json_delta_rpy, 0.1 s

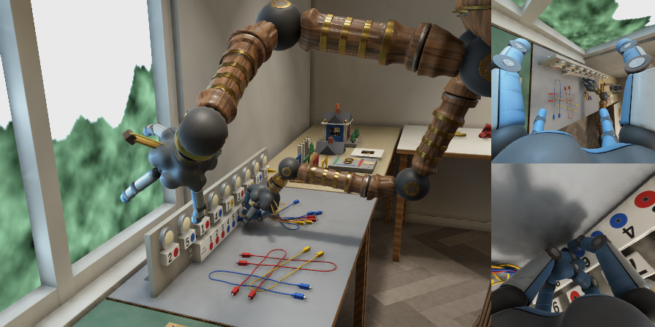R 825 -229 34, 64 0 -77, 77 0 64, 0, tips 0 18 150, 10 -11 171, 0 -24 110, -10 -11 171. L 703 455 440, 61 -61 -51, 56 -13 82, 195, tips 0 110 179, 110 0 179, 0 -110 179, -110 0 179. Base. Camera 186 1276 747, 37 -88 -29, -93 -38 -3

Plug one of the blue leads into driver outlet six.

{"right": {"position": {"x": 1.6, "y": 0.1, "z": -0.6}}}
